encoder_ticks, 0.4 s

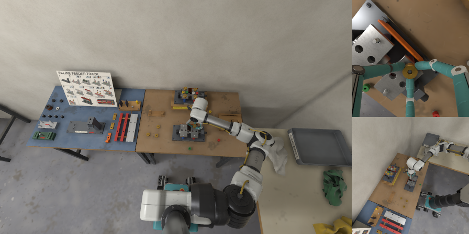R joints 62 38 -81 109 66 -89 145, 522 -115 95, 0 0 -100, 26 -96 0, 22, tips 0 -17 199, 14 7 199, -16 9 199. Torso joints 487. Base. Camera 40 -3 1173, 45 3 -89, 5 -100 0
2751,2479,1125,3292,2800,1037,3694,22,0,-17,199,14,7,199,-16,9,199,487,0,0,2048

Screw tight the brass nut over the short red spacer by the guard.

2742,2477,1136,3290,2793,1029,3834,7,1,0,194,-5,-2,192,4,-4,191,488,0,0,2048
